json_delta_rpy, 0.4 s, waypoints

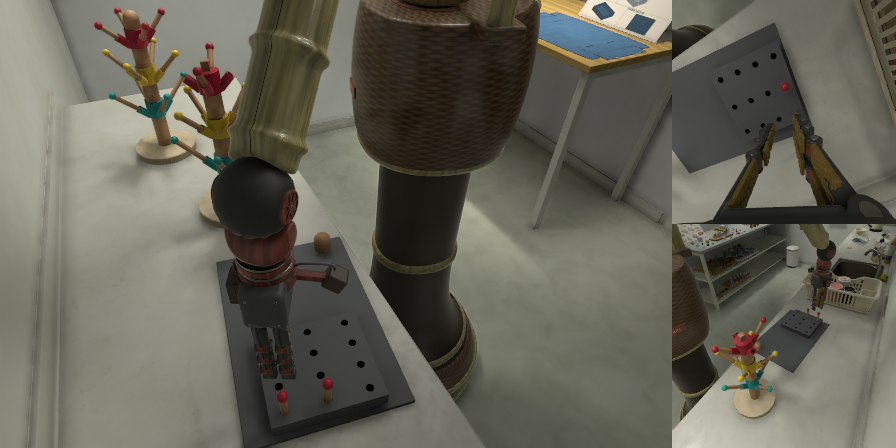R 410 622 140, -1 -1 -100, 19 98 -2, 29. Base. Camera 385 1003 697, -11 -75 -65, -99 15 -1

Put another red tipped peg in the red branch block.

{"arm": {"position": {"x": 0.3, "y": 23.6, "z": -25.3}, "rotation": {"roll": 0.8, "pitch": -0.1, "yaw": 0.8}}, "base": {"forward": 0.0, "left": 0.1, "turn_left": 0.0}}
